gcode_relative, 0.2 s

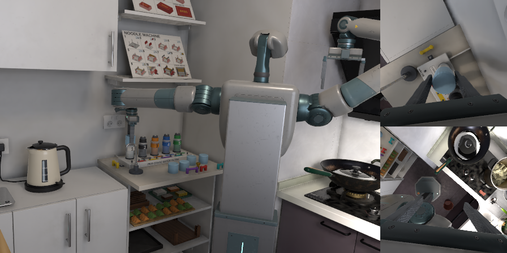R 176 -328 569, 0 0 -100, -13 -99 0, 128. L 477 743 134, 0 0 -100, 85 53 0, 70. Base. Camera -1409 -33 651, 96 21 -19, 23 -97 6

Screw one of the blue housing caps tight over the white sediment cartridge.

T2 G91 G1 X0.2 Y0.2 Z-0.1 A0.0 B0.0 C24.2 S69.9
